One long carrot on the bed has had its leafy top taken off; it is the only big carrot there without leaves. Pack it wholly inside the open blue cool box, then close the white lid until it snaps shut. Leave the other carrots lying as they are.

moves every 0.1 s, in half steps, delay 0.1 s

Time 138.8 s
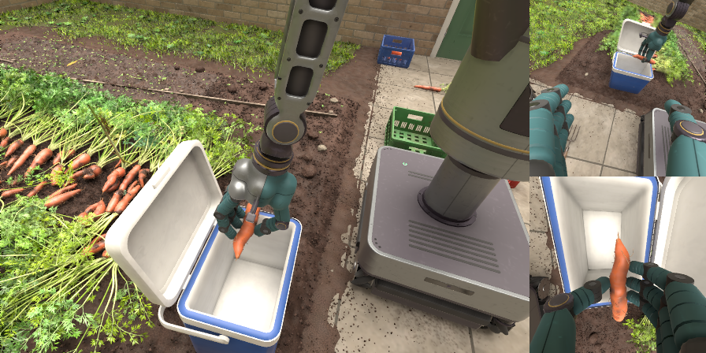C542 R496653377483599505404483524031t500470729i537534734m500530733r463532734e537459377 L629592287423558526515477596201t500620732i537383734m500383734r463383734e759457301

R497494437500502489500 L501496502
R497494465500500496500
hold
hold
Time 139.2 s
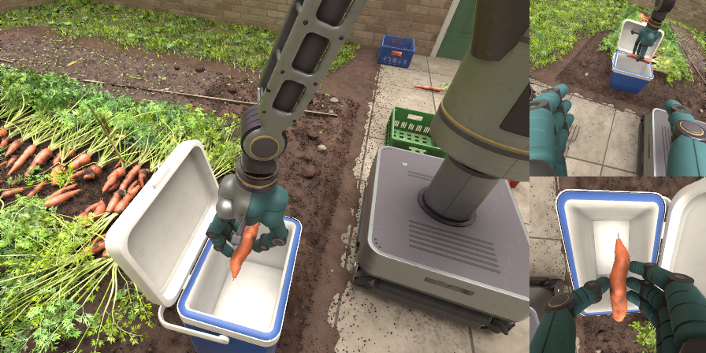C542 R495653365492600506404491525031t500470729i537534734m500530733r463532734e547464365 L629592287423558526514477596201t500620732i537383734m500383734r463383734e759457302

R501496504
hold
L503498501
R501494502
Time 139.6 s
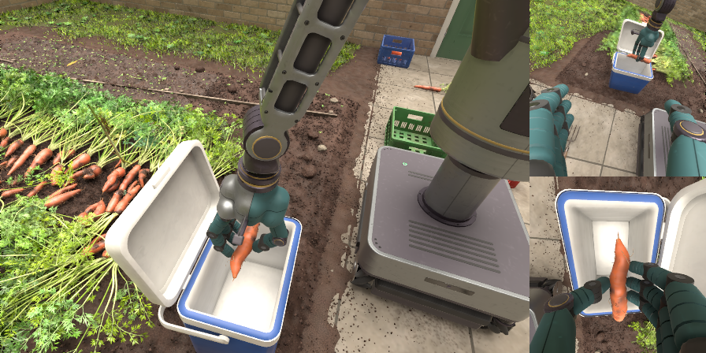C542 R495653366491599505404490525031t500470729i537534734m500530733r463532734e547463366 L629592287423558526515477596201t500620732i537383734m500383734r463383734e759457302

R501492504 L503496501
R501490504t500518494i500489498r500491498
hold
hold
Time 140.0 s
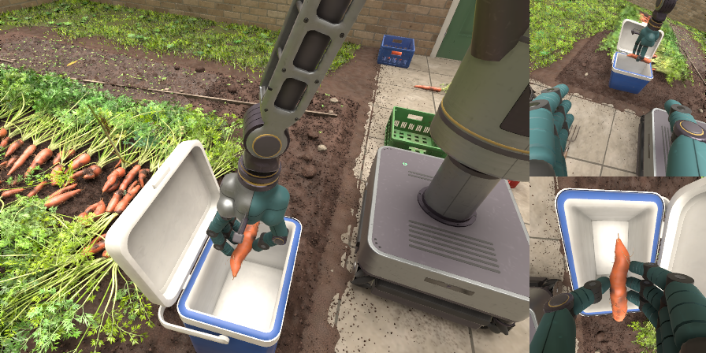C542 R495652366491599505404490525031t500470729i537534734m500530734r463532734e547463366 L629592287423558526515477596201t500620732i537383734m500383734r463383734e759457302

hold
R498518505502502499500
R495542509
R495568510
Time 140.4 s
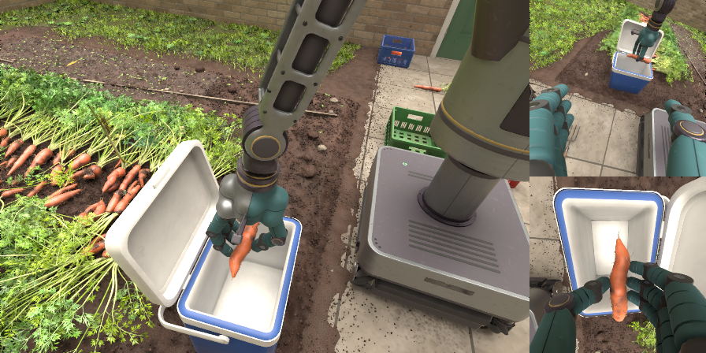C542 R495655367491599506404490526031t500471730i537534735m500530734r463532734e547464366 L629592287423558526515477596201t500620732i537383734m500383734r463383734e759457302

R494578507
R498588505
R501594502
R503598501
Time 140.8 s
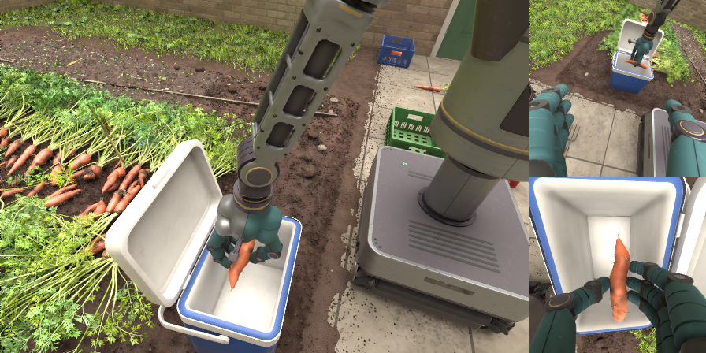C542 R494672368493600507404491526031t500471730i537534735m500530734r463532735e546481366 L629592287423558526514477596201t500620732i537383734m500383734r463383734e759457302

R503598501
R501598502
R500596500
R502596499
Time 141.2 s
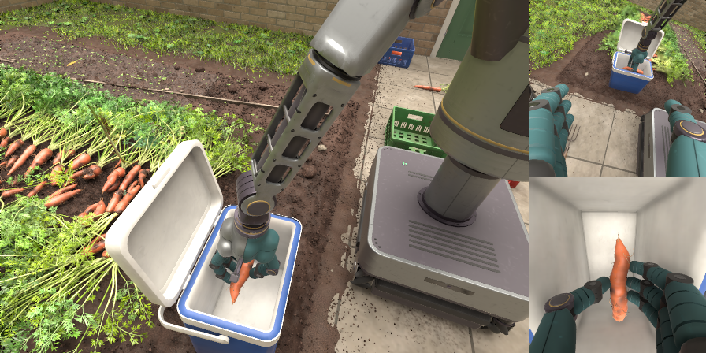C542 R494693368493600507404491526031t500471730i537534735m500530734r463532735e548503368 L629592287423558526514477596201t500620732i537383734m500383734r463383734e759457302

R498596501
R501590502
R499578503
R500564500
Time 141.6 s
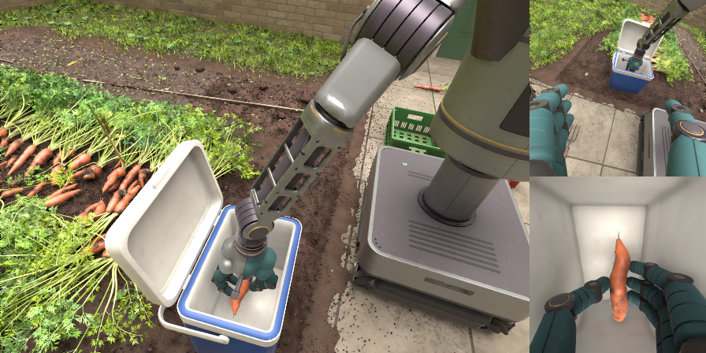C542 R494713368493600507404492526031t500471730i537534735m500530734r463532735e554527375 L629592287423558526514477596201t500620732i537383734m500383734r463383734e759457302

R497552499
R499544498
R497538499
R498532501
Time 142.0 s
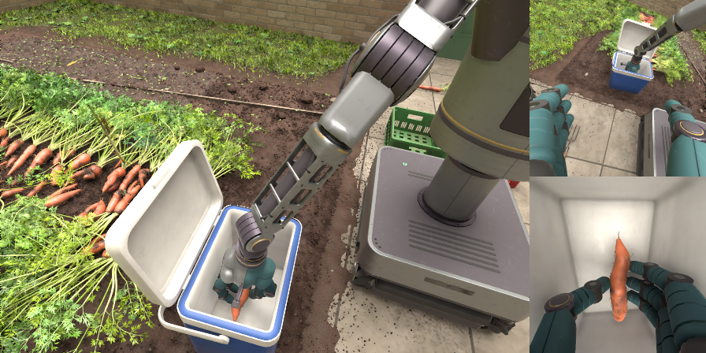C542 R494724368493599507404491526031t500471730i537534735m500530734r463532735e559544384 L629592287423558526515477596201t500620732i537383734m500383734r463383734e759457302

R500526500497500503500t500514495i500491498m500495499r500493498
R500514500t500505498i500497499m500498499r500498499
Rt500499500i500501500m500501500r500501500
Rt500498500i500501500m500501500r500501500
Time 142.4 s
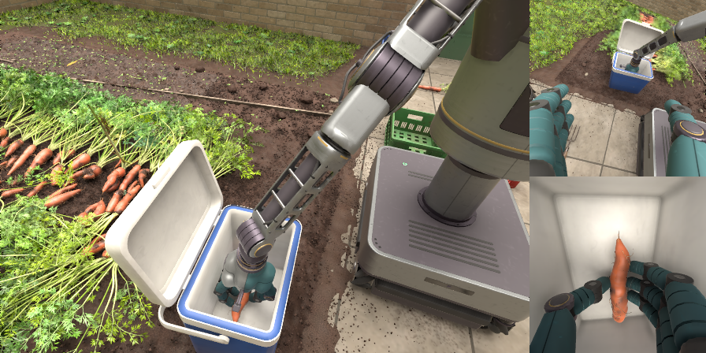C542 R494730368492599506404490526032t500470730i537535735m500531734r463533734e562555393 L629592287423558526515477596201t500620732i537383734m500383734r463383734e759457302

Rt500498500i500501500m500502500r500502500
Rt500498500i500502500m500502500r500503500
R503496501t500498500m500502500
hold
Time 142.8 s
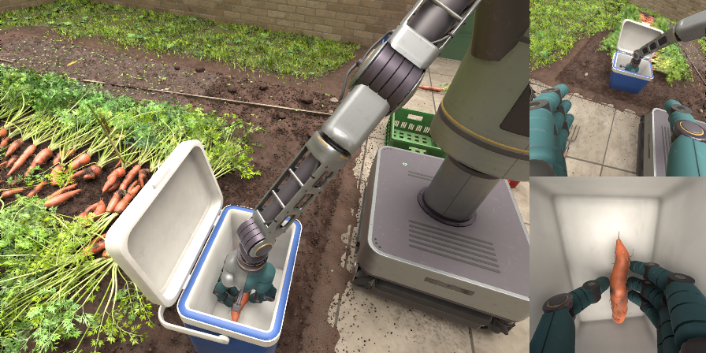C542 R494730368491599506404490526037t500468730i537537735m500533734r463535734e562555393 L629592287423558526515477596201t500620732i537383734m500383734r463383734e759457302

R503494501
hold
hold
Rt500499500m500501500
hold
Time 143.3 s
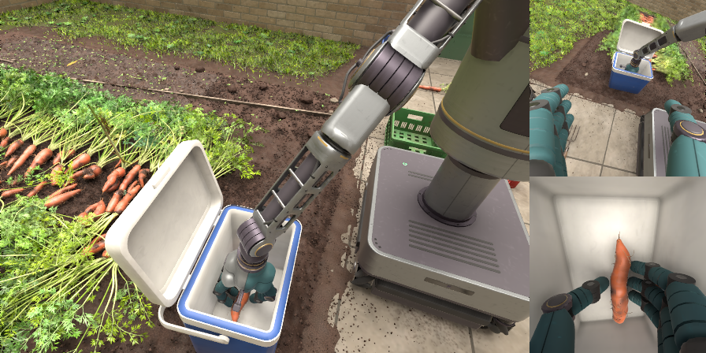C542 R494730368491599506404490526039t500466730i537538735m500534734r463537734e562554393 L629592287423558526515477596201t500620732i537383734m500383734r463383734e759457302

R502492499
hold
hold
Rt500499501i500499500
R503494501
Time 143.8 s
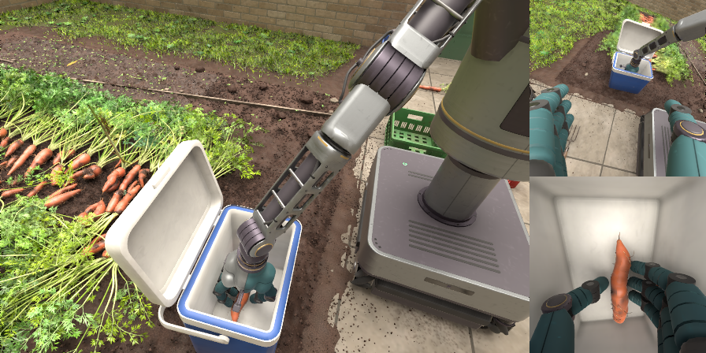C542 R494729367491599506404490526040t500466730i537538735m500535734r463537734e562554393 L629592287423558526515477596201t500620732i537383734m500383734r463383734e759457302

hold
R501484502i500499499
R501468502
R500444500
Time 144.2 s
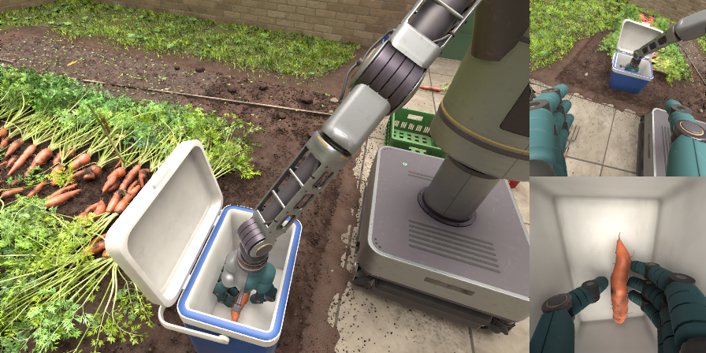C542 R494729367491599506404490526041t500465731i537537735m500535734r463537734e562553391 L629592287423558526515477596201t500620732i537383734m500383734r463383734e759457302

R501426502t500498500m500501500
R501408502t500497501
R499394503
R499384503m500501500e468378452
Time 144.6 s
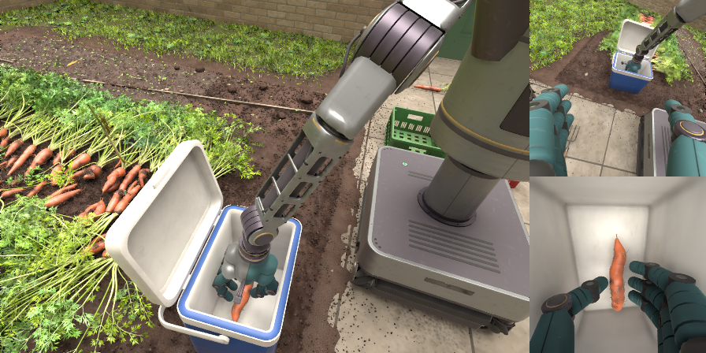C542 R494717367490599504404489526043t500464731i537537734m500535734r463537734e555532378 L629592287423558526515477596201t500620732i537383734m500383734r463383734e759457301

R500378504e475378458 L501496502
R500378504t500499500e480382467
R497376503e487384473
R497376503t500493500i500505500m500506500r500505500e493390477
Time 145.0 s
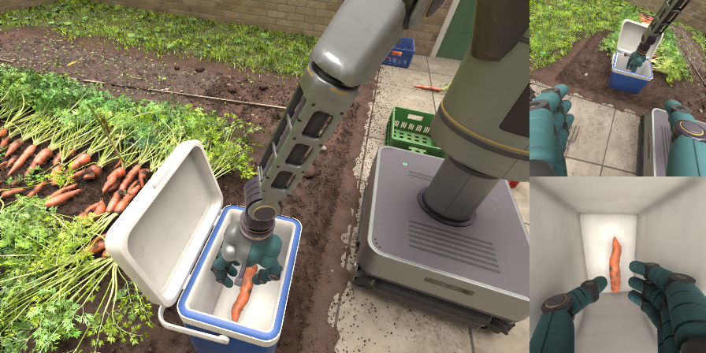C542 R494693367489599504404488526045t500462732i537537734m500536734r463537734e547504370 L629592287423558526515476596201t500620732i537383734m500383734r463383734e759457302

R497376503t500488500i500511500m500512500r500511500e500394478
R497378503500502496500t500484500i500516500m500516500r500516500e499396487 L503498501
R493380505499500496500t500484500i500515500m500515500r500515500
R486382508493500498500i500510500m500510500r500510500
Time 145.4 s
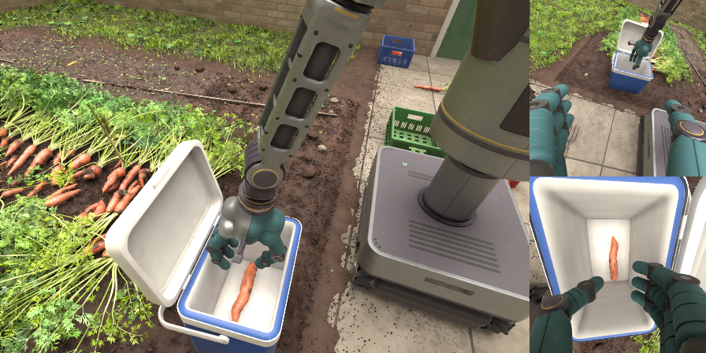C542 R494669367489599504404489526066t500452732i537546735m500546734r463546735e544478368 L629592287423558526515476596201t500620732i537383734m500383734r463383734e759457301

R478388511487500501500
R472396515481500501500
R470404516479498502500
R465408516477498501500 L500496500
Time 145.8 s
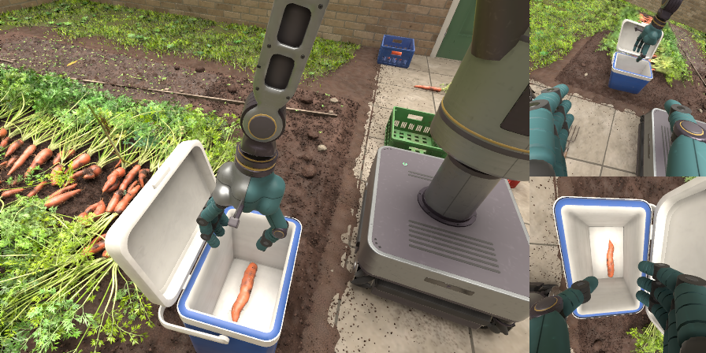C542 R491647368487599496404488526085t500442732i537555735m500556734r463555735e535454382 L629592287423558526515476596201t500620732i537383734m500383734r463383734e759457301

R468412512477498501500
R467414513477498502500
R470416512475498503500 L503496501
R467416513475498503500
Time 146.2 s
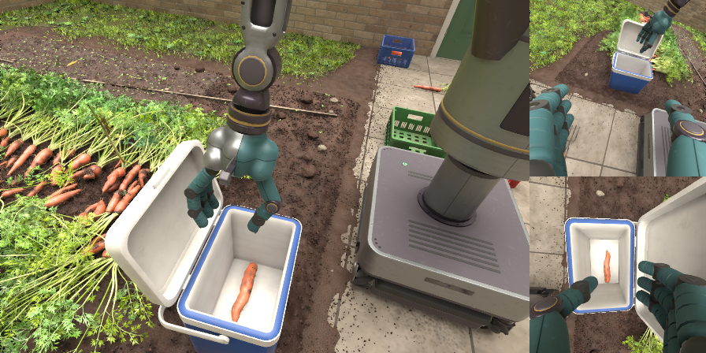C542 R485630369484597482404489526086t500441732i537556735m500556734r463556735e524439411 L629592287423558526515476596201t500620732i537383734m500383734r463383734e759457301

R467418515475498501500
R468418512473498502500
R468418512474498504500
R467416513474498506500
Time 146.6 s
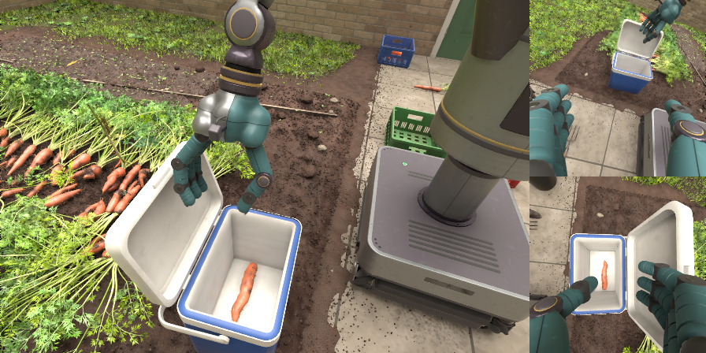C542 R479614371482593467404490526086t500441732i537556735m500556734r463556735e520432440 L629592287423558526515476596201t500620732i537383734m500383734r463383734e759457301

R460416514474498504500 L503498501
R442418521474498504500
R419432530475498503500
R399464533482498503500
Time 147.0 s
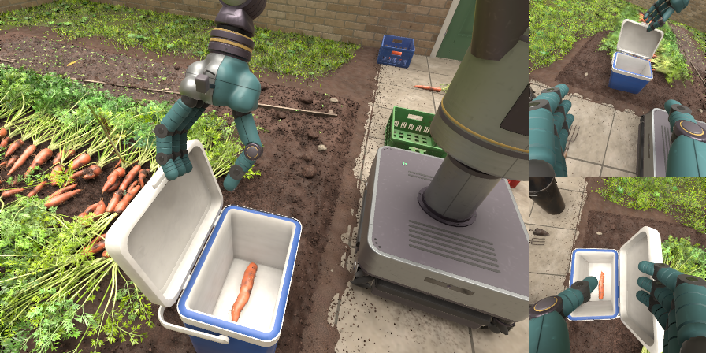C542 R471597372479586454404490526086t500441732i537556735m500556734r463556735e522429465 L629592287423558526515476596201t500620732i537383734m500383734r463383734e759457301

R391496534
R392516532
R410524529
R434538524
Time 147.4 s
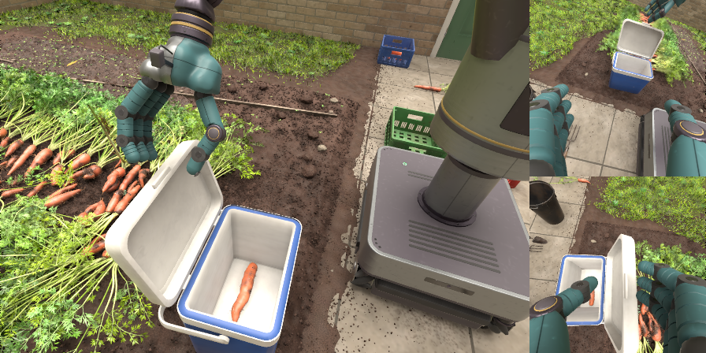C542 R451594378480582447403492525086t500441732i537556735m500556734r463556735e521436472 L629592287423558526515477596201t500620732i537383734m500383734r463383734e759457301

R462550517 L503496501
R486560508500504504500
R505562502
R514562499
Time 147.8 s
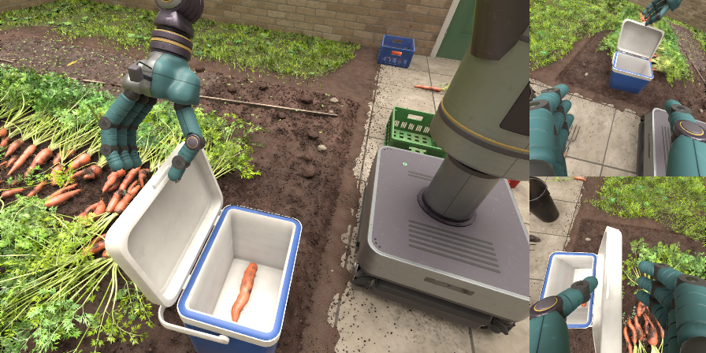C542 R441604381480582446403493525086t500441732i537556735m500556734r463556735e517448471 L629592287423558526515477596201t500620732i537383734m500383734r463383734e759457301

R515558500
R515548500
R513534501
R507514502
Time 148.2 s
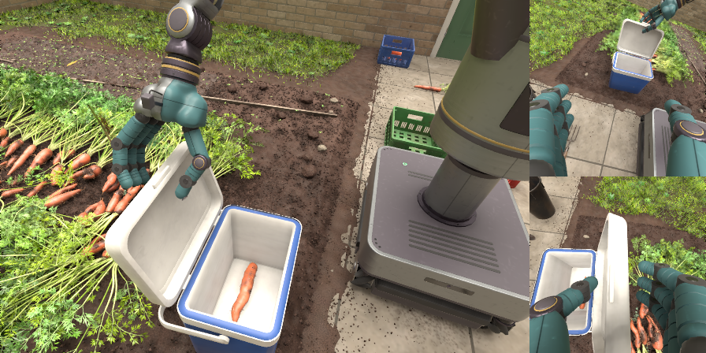C542 R444617380479582447404492526086t500441732i537556735m500556734r463556735e516459473 L629592287423558526515477596201t500620732i537383734m500383734r463383734e759457301

R504502500
hold
hold
hold
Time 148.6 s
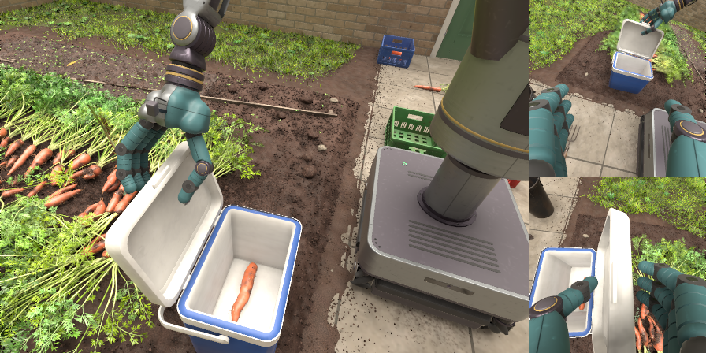C542 R445619380478582447404491526086t500441732i537556735m500556734r463556735e515461473 L629592287423558526515477596201t500620732i537383734m500383734r463383734e759457301

hold
R524490495502500506500t500501500
R549484487503500512500t500502500i500499500m500498500r500499500
R576480481505500517500t500503500r500498500
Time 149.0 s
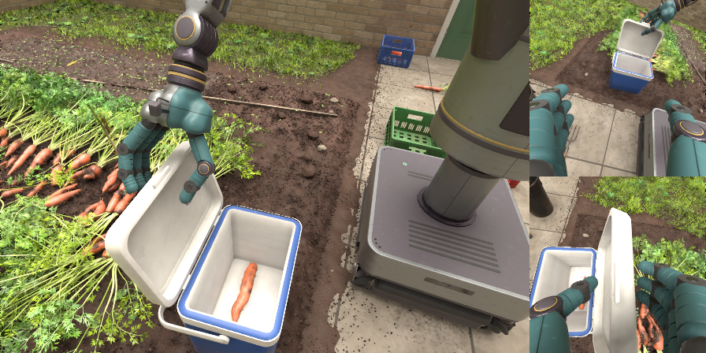C542 R447619379477582447404489526086t500441732i537556735m500556734r463556735e516460474 L629592287423558526515477596201t500620732i537383734m500383734r463383734e759457301

R588480478507500519500t500507500i500495500m500496500r500496500
R603484472510500520500t500513498i500491499m500494499r500493499
R612490469511500522500t500513498i500490499m500493499r500493499
R615500465513500521500t500510498
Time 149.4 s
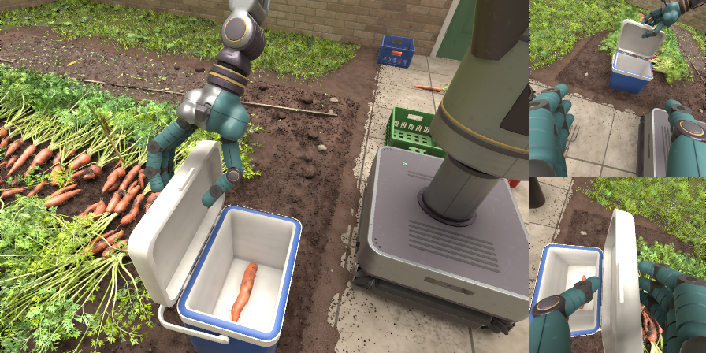C542 R464615375464580453407473526073t500450731i537554734m500551734r463551734e518457480 L629592287423558526515477596201t500620732i537383734m500383734r463383734e759457301

R615508465514502520500t500495502i500498501m500500501r500501501
R613516464516504519500t500492502i500500501r500502501
R614526468517504521500
R606540469517504521500e480590405
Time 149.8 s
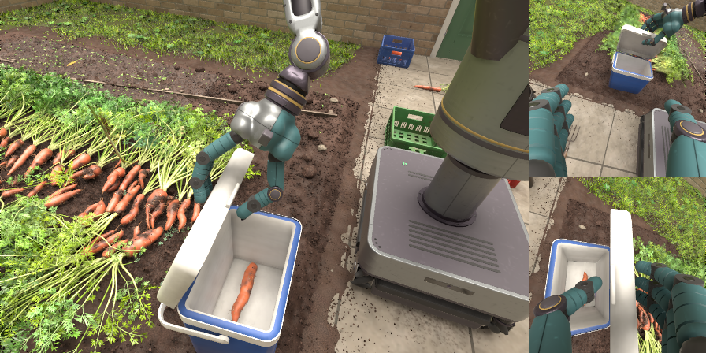C542 R486617368450578461413457525072t500449732i537550735m500550735r463550735e515462473 L629592287423558526515477596201t500620732i537383734m500383734r463383734e759457301

R600554471518504519500t500497500i500502500m500501500r500501500e487612396
R590566473520506518500e496626386
R586568473519508516500t500498500i500503500m500503500r500503500e507628381
R574572480517510515500t500498500e516624393
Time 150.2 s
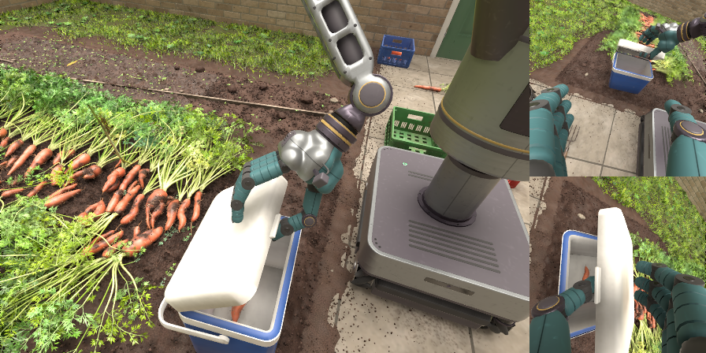C542 R505628363438574472421442521077t500445732i537551735m500551735r463551735e513482454 L629592287423558526514477596201t500620732i537383734m500383734r463383734e759457301

R559566481515508511500t500497500i500503500m500503500r500503500e525610404
R546564486514508507500t500497500i500503500m500503500r500503500
R538560487510506505500t500497500i500503500m500503500r500503500
R530552490509506501500t500498499i500503500m500503500r500503500
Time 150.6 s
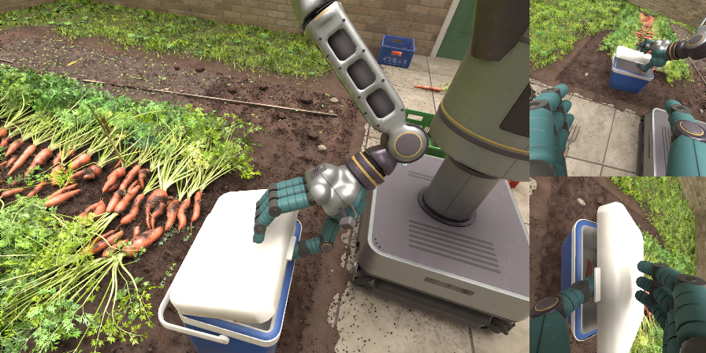C542 R516642360431571483427434520084t500441732i537554735m500554735r463554735e517504435 L629592287423558526514477596201t500620732i537383734m500383734r463383734e759457302

R527544492507506497500e522550468
R525538492506506493500
R525536492505506491500
R529532491505506490500t500502500
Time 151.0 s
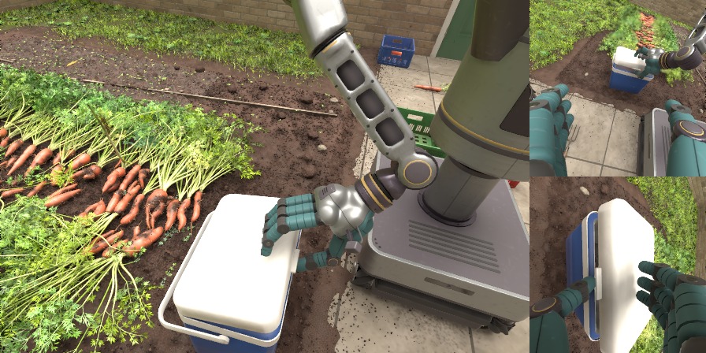C542 R521653359432572490427434520089t500438732i537556735m500556735r463556735e521515427 L629592287423558526515477596201t500620732i537383734m500383734r463383734e759457302

R530530490505506490500t500501500i500499500m500499500r500499500
R525526492503504490500t500504500i500498500m500498500r500498500
R521524494501502491500t500505500i500497500m500497500r500497500
R516522496t500502500i500500499m500501500r500501500e509520501
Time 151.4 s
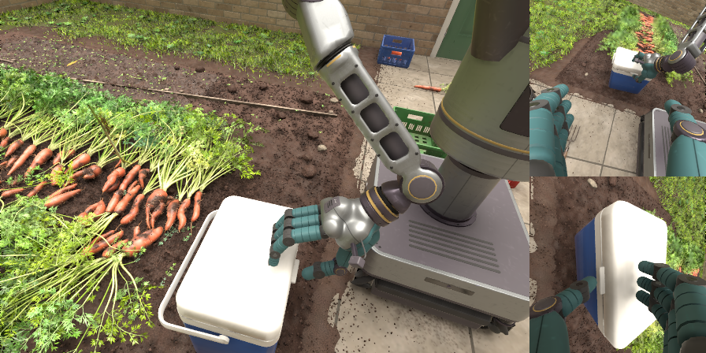C542 R526659357436576495425438521087t500440732i537555735m500555735r463555735e524520423 L629592287423558526515477596201t500620732i537383734m500383734r463383734e759457301

R516522498500500494500t500501500i500501500m500501500r500501500
R514520499500500496500
R512522497500502494500
R508518499r500493500
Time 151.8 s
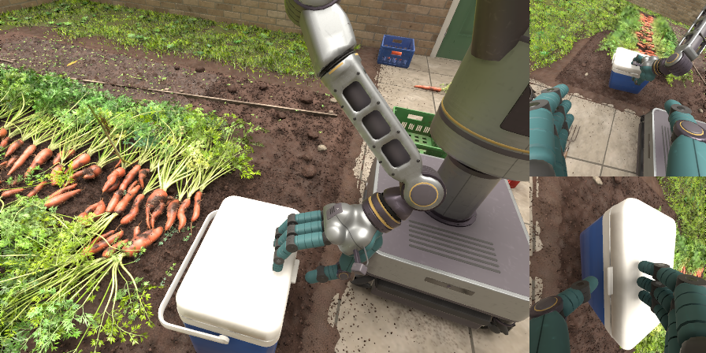C542 R529663356437578496423439520085t500442732i537556735m500555735r463563734e526523422 L629592287423558526515477596201t500620732i537383734m500383734r463383734e759457301

Rr500489500
Rr500485500
Rm500496500r500483499
Rr500481499
R499500503t500492500i500508500m500504500r500488499
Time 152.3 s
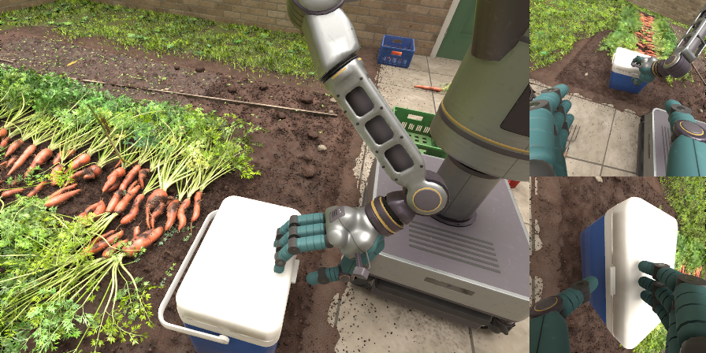C542 R530664356437577498424438520088t500442732i537556735m500558735r463566735e527525420 L629592287423558526515477596201t500620732i537383734m500383734r463383734e759457301

R501480504t500486500i500513500m500512500r500494500
R507456506493498492500t500482500i500518500m500519500r500501500e476466533
R515432511489496494500t500483500i500516500m500517500r500511501e470456544
R527420519483490494500t500489500m500510500r500516500e467448558
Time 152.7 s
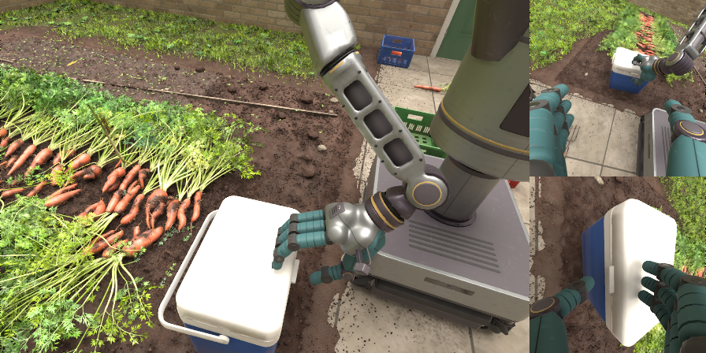C542 R530660356438579496422440520109t500431732i537567735m500568735r463561735e525521422 L629592287423558526515476596201t500620732i537383734m500383734r463383734e759457301

R543416528478484494500r500512500e468444571
R555414536474480495500m500501500r500507499e470446583
R560414539472478494500e477450589
R560420537472480494500e483456586
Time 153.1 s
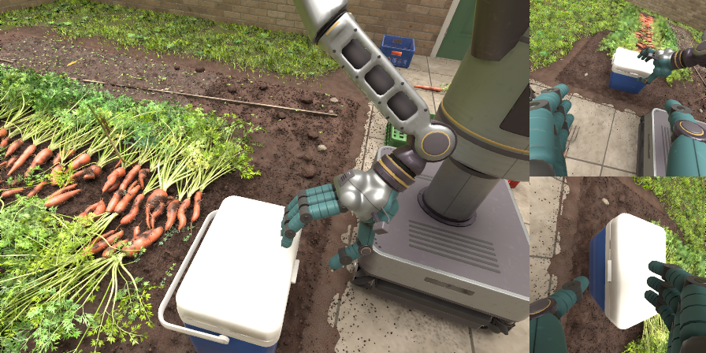C542 R538644360443580479418447520129t500420732i537577735m500578735r463576735e518510436 L629592287423558526515476596201t500620732i537383734m500383734r463383734e759457301

R554428533474482495500e488462578
R547440527479484495500e493470565
R537450522481486497500
R525464514487490499500
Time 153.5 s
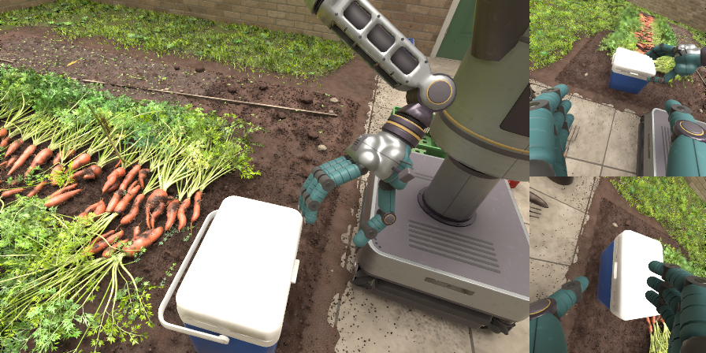C542 R550630366451576458413454517129t500420732i537577735m500578735r463578734e515501452 L629592287423558526515476596201t500620732i537383734m500383734r463383734e759457301

R514482507
hold
hold
hold
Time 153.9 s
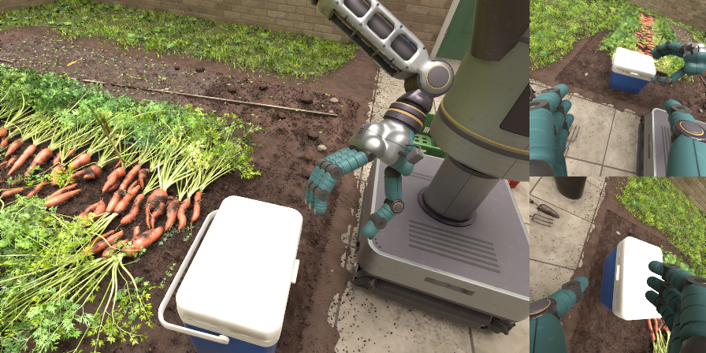C542 R553626367453574452412455516129t500420732i537577735m500578735r463578734e515499457 L629592287423558526515477596201t500620732i537383734m500383734r463383734e759457301

hold
R501496502
R499498503
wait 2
R500498500
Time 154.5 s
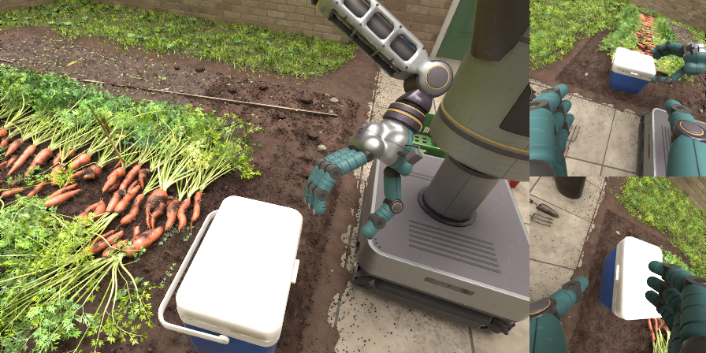C542 R553626368453574452412455516129t500420732i537577735m500578735r463578734e515499458 L629592287423558526515477596201t500620732i537383734m500383734r463383734e759457301

hold
hold
hold
hold
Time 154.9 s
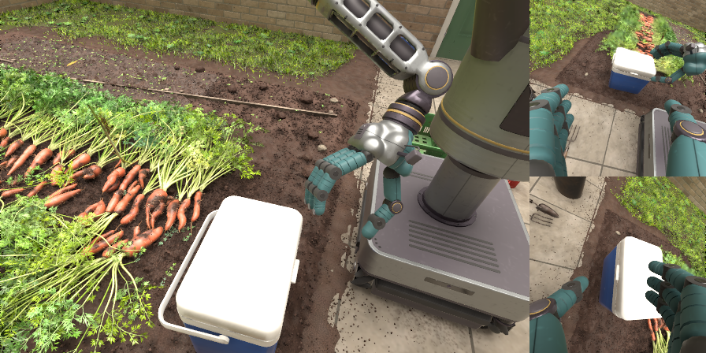C542 R553626367453574452412455516129t500420732i537577735m500578735r463578734e515499457 L629592287423558526515477596201t500620732i537383734m500383734r463383734e759457301

hold
hold
hold
hold
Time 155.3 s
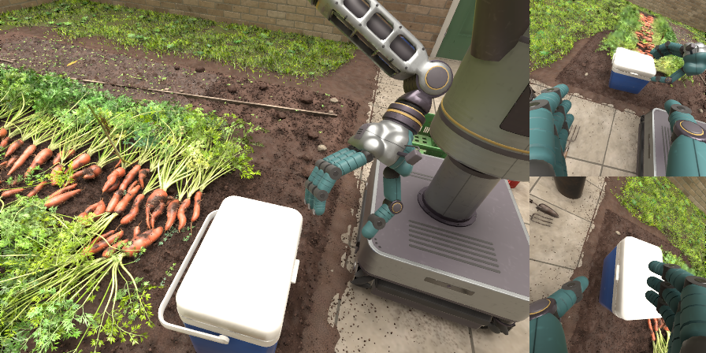C542 R553626367453574452412455516129t500420732i537577735m500578735r463578734e515499457 L629592287423558526515477596201t500620732i537383734m500383734r463383734e759457301

done
